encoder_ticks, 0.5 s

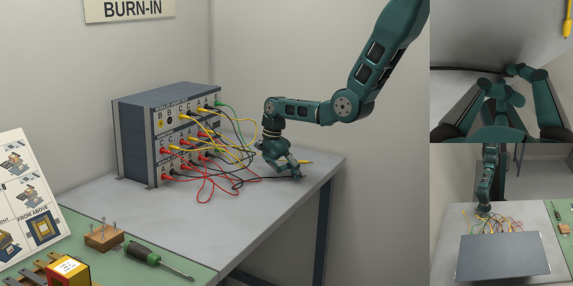R joints 14 17 68 7 -80 125, 416 -131 861, -39 -34 -86, -65 -56 52, 30, tips 0 30 106, 17 10 152, -17 10 152. Torso joints 836. Base. Camera -133 1079 1441, 55 -77 -34, -82 -58 -1
2202,2243,2817,2130,1143,3467,30,0,30,106,17,10,152,-17,10,152,836,0,0,2048

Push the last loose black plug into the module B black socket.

2202,2243,2817,2130,1143,3467,12,0,30,106,-6,-4,139,6,-4,138,836,0,0,2048
